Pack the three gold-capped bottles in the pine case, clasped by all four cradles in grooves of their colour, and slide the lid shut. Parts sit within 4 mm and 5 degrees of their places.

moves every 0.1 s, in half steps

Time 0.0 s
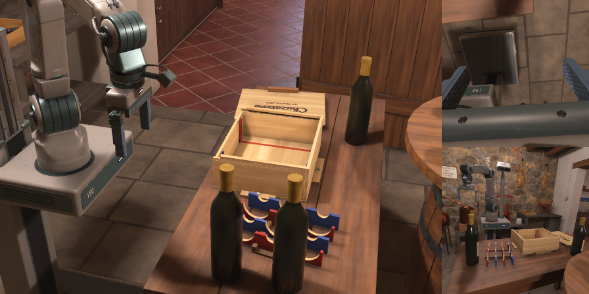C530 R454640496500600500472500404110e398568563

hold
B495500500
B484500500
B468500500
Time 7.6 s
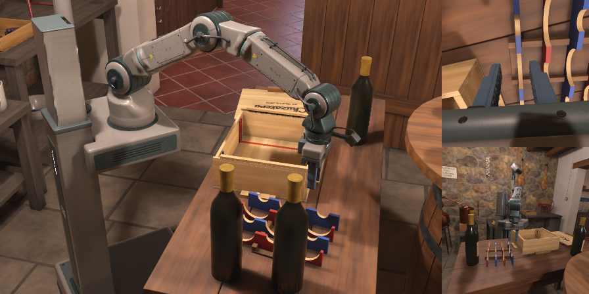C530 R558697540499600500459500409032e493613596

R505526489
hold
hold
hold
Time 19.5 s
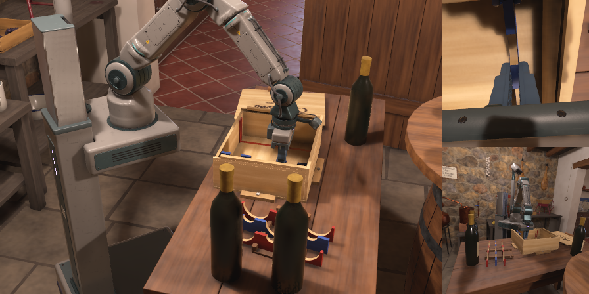C530 R541710582500600500474500403008e484591615

R499548502
R499540502
R498530499
R498520499
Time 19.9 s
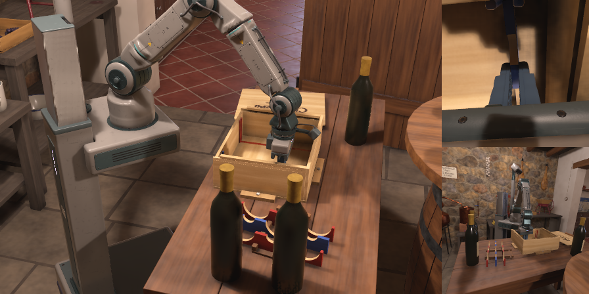C530 R541717583500600500474500403008e488595613

R500516500
hold
hold
hold
R500500500500500500510
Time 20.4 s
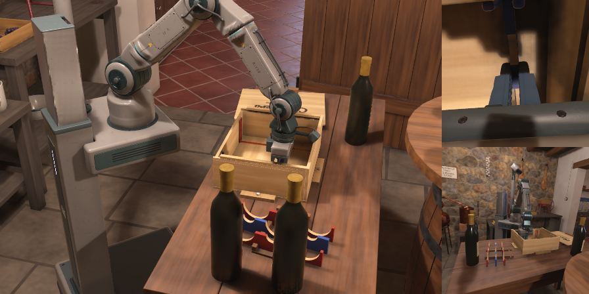C530 R541719583500600500474500403008e488596613

hold
hold
hold
hold
hold
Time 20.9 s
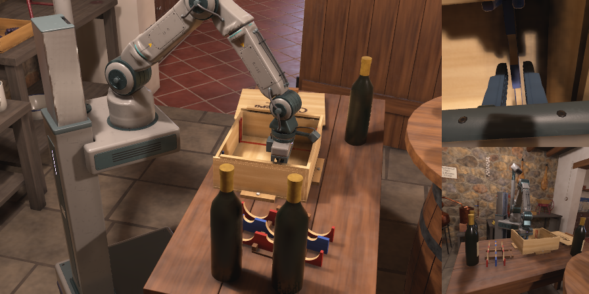C530 R541719582500600500474500403018e488596613

R500474500
R500448500
R500416500
R498400499
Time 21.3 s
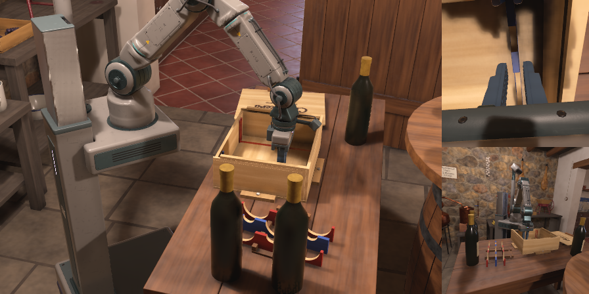C530 R541707582500600500474500403018e485592615

R499388497499502502500
R498390486499504502506
R493420450500508500500
R486456411500510500511
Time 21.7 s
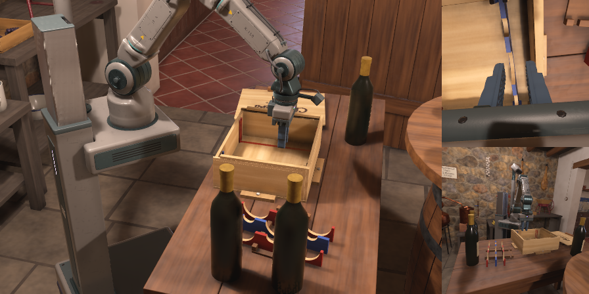C530 R540688576500600500470500404029e476585618

R482488387500512500500e498520445
R481502384500510500503
R480514386500510500500
R482522387500510500500
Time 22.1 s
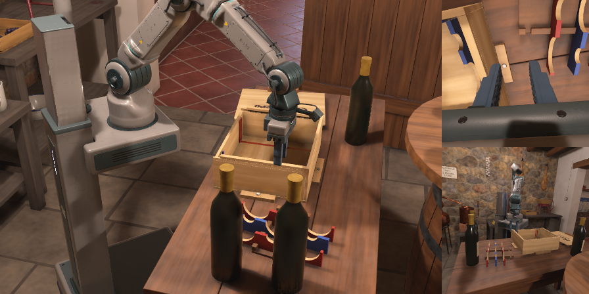C530 R536689553499600500463500407032e477590607

R484536396500510500500
R485546408500510500500
R490550439
R494544466498504499500
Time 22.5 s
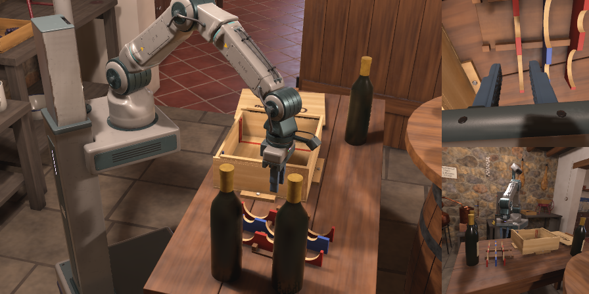C530 R534698537499600501458500409032e480599595

R499526488
hold
hold
hold
hold
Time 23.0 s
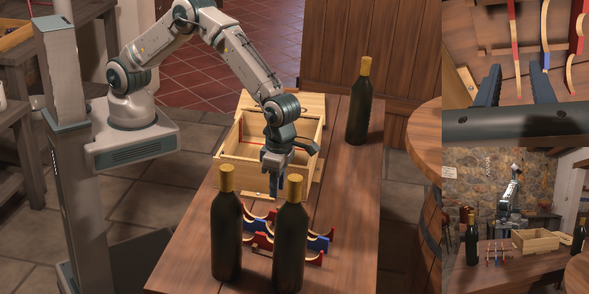C530 R534700536500600500458500409032e481601594

R500516500
R500536500
R499552502
R499556502
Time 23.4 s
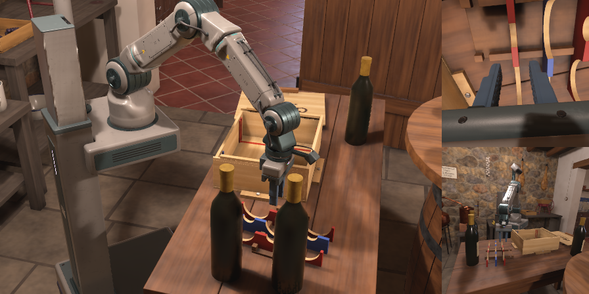C530 R534707536499600500458500409032e482603593

R499556502
R500552500
R500544500
R500534500500500500500
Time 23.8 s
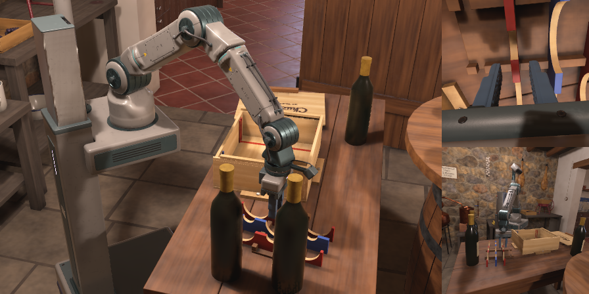C530 R534717536499600500458500409032e485608591

R498518499
R501506498
hold
R500500500500500500468
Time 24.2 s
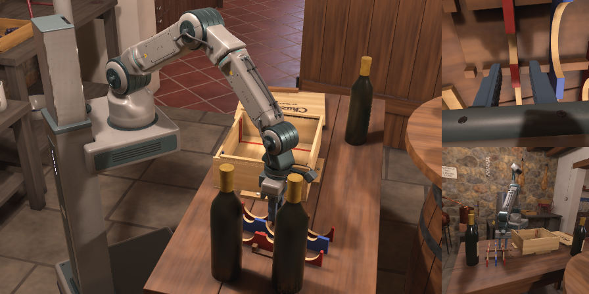C530 R534719536499600500458500409032e485609590

hold
hold
hold
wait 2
R500478500
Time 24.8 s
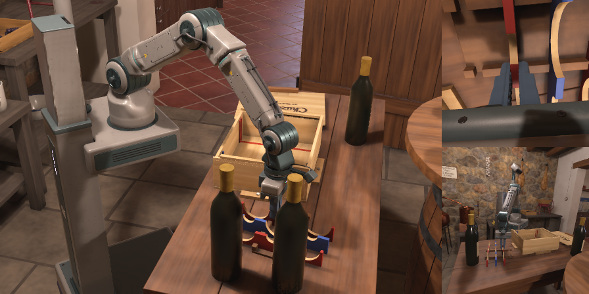C530 R534719536499600500458500409008e485609590

R500452500
R500426500
R501414507
R501414534503496499500
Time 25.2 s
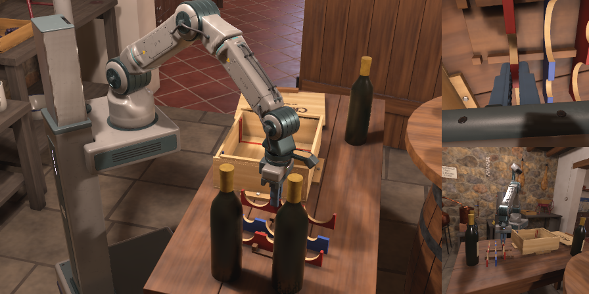C530 R534706536500600500458500409008e482603593

R502424568505494498500
R502440595507492499500
R503454608507494499500
R502466614507494499500
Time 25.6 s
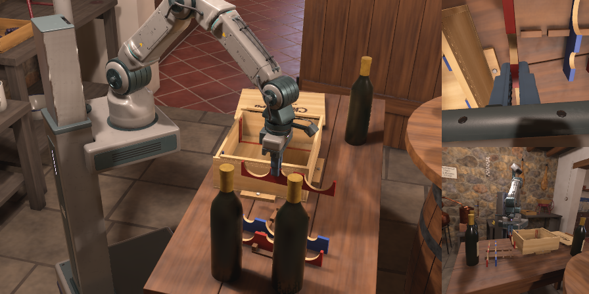C530 R534694550500600503462503408008e477592603

R501470616505494498500
R502474619505494498500
R503476617505496498500
R503478617505496498500
